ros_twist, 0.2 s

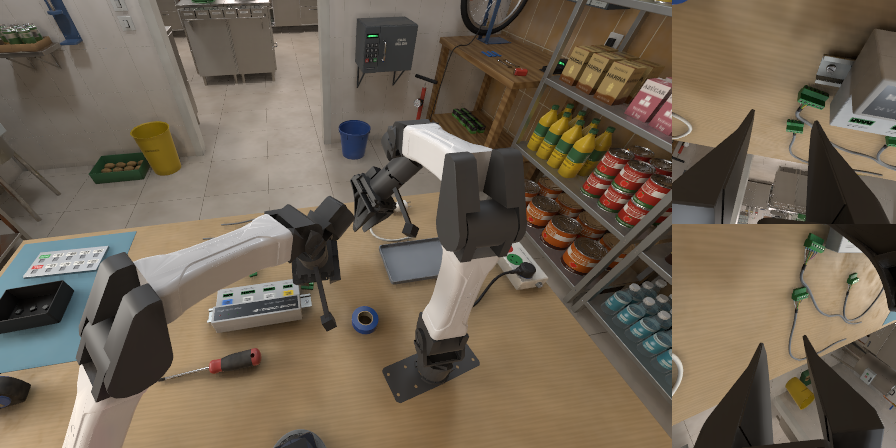R 359 -272 139, 22 56 -80, -18 83 53, 32. L 297 -140 70, 45 -19 -87, 29 96 -6, 48. Camera -84 -30 648, 66 -26 -70, -37 -93 0

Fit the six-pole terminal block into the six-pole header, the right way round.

right_twist: {linear: {x: 0.002, y: -0.007, z: 0.012}, angular: {x: 0.01, y: 0.01, z: 0.05}}
right_gripper: {position: 0.033}
left_twist: {linear: {x: 0.000, y: -0.017, z: -0.068}, angular: {x: 0.26, y: -0.09, z: -0.37}}
left_gripper: {position: 0.048}
